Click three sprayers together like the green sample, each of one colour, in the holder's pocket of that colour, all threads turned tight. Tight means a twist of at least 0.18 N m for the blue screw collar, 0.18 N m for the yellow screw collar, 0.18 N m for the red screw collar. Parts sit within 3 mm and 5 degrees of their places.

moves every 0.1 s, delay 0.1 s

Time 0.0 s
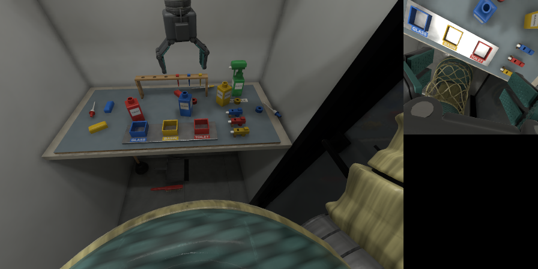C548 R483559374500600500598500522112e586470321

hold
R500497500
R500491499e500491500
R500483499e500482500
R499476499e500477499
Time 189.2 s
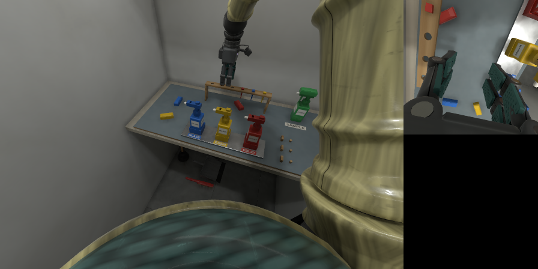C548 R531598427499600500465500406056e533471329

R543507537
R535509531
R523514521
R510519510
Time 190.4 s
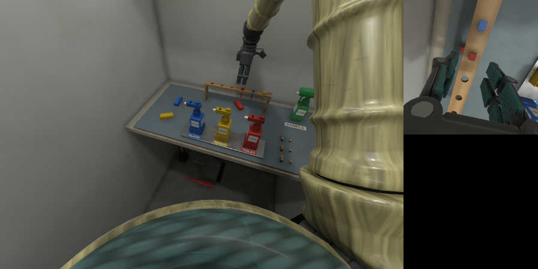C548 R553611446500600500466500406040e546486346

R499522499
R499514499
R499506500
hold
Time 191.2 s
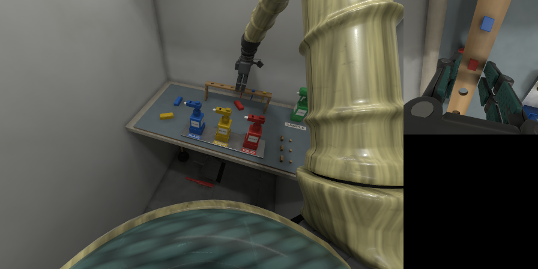C548 R553621446500600500467500406034e545491350

hold
hold
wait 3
R499489499e504494495
R499477499
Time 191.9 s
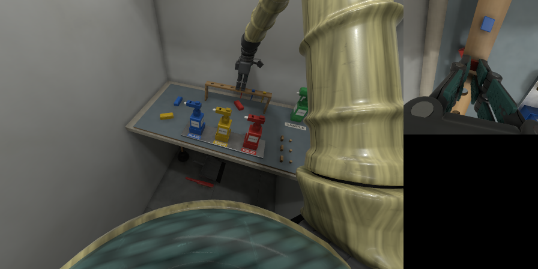C549 R553621446500600500467500406013e546491350

R500468499
R500465499
R499463497
R499465491
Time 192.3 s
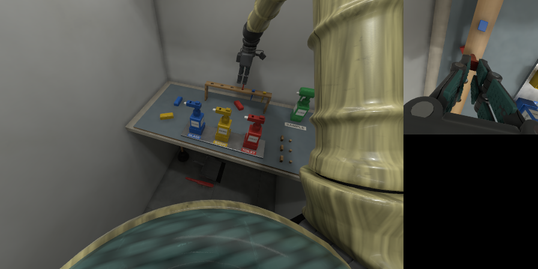C548 R553609446500600501467501406013e546485345

R498472476
R497480460500501500500
R496483448e500467461
R496484442
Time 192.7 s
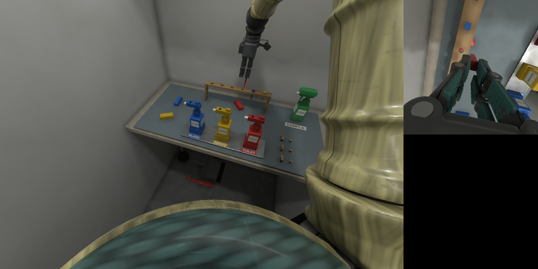C549 R552597436500600501466501406013e545474334

R496486440
R495486441
R495486441e498474452
R495486440e499476451
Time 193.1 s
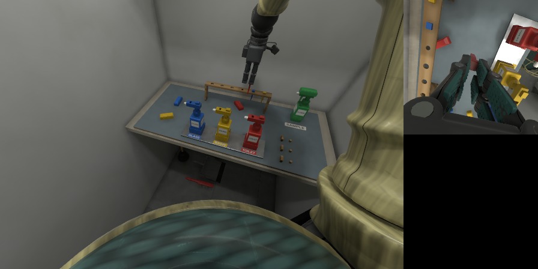C549 R550590411499600502466501406013e544460314

R496486440e498478450
R496486442e497480450
R496491451e498486458
R496498461e498491469
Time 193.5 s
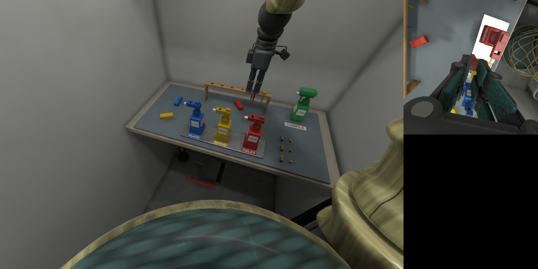C548 R548585388500600502466501406013e543450292

R498508476e499496487
R499514488e500500501
R499511497e500501505
R500504500e500501503
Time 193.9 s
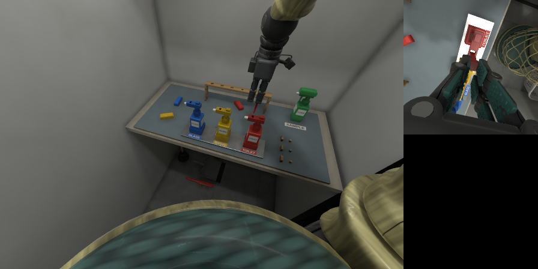C548 R547587373499600501466501406013e543448284

R500500499
hold
hold
R500504500
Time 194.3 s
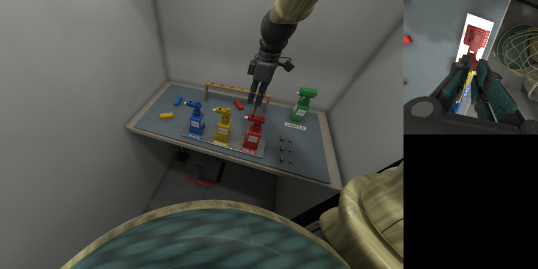C548 R547588373499600501466500406013e543448285

R500508500
R500509500
R500508500
hold
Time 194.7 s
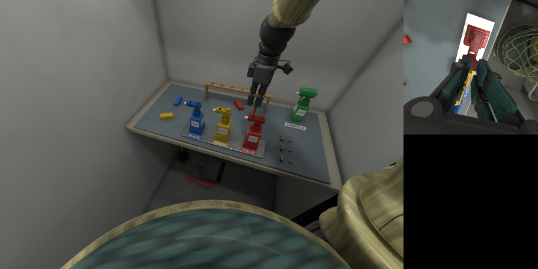C548 R547590373499600500466500406013e542449287

hold
hold
R499504500
R499513500
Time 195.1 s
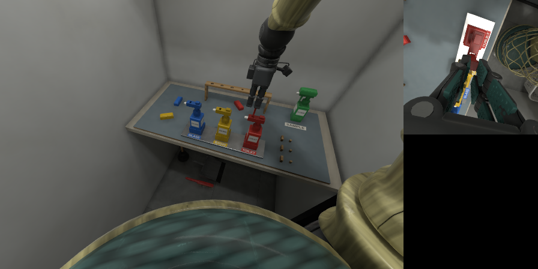C548 R547592373499600500466500406013e542449288

R500520500
R500522500
R500520500
R500518499500500499500
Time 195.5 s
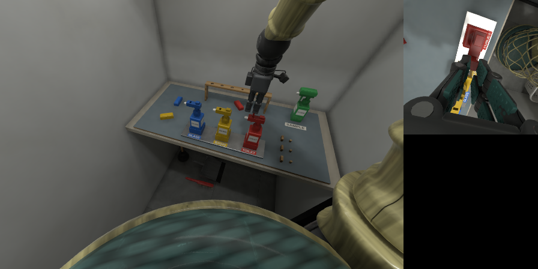C549 R547599373499600500466500406013e542451293

R499514499
R499511499
R500507500
hold
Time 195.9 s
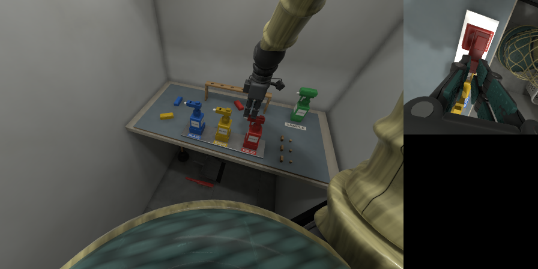C548 R547605373501600500466501406013e541453299

hold
R500503499
R500502499
R500501499
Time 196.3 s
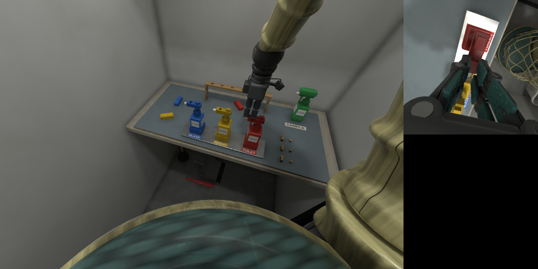C548 R547605373501600500466501406013e540453299

R500500499500500501517
R500499500
R500498500
hold
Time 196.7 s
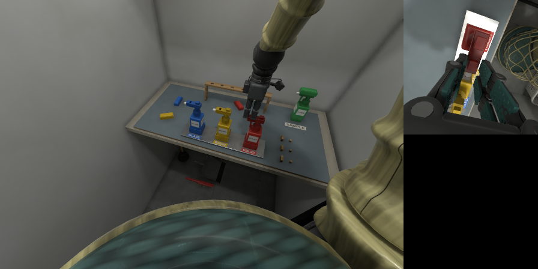C548 R547605373501600500466501406030e540453299

hold
hold
hold
hold
R500488500
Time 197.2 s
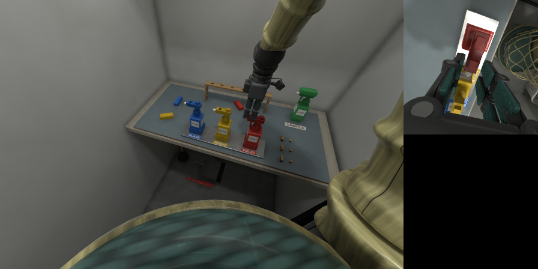C549 R547605373500600500466500406030e541453298

R500477502500501500526
R505476510
R511482520
R519492536e515506520
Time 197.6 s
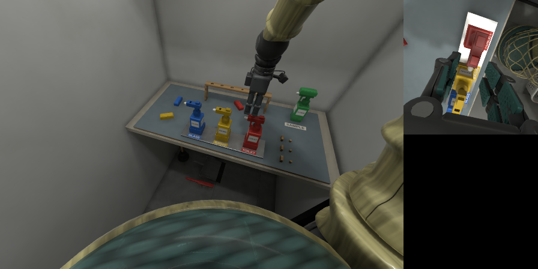C548 R548597375500600501465501406055e541451294

R524502548e519513534
R528505554
R529505555
R528504555501500500500
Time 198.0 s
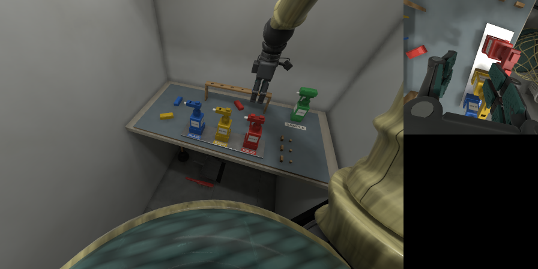C549 R558596393500600500465500406056e548456306

R529504556
R529505556e521525539
R529506555501500500500
R526507548
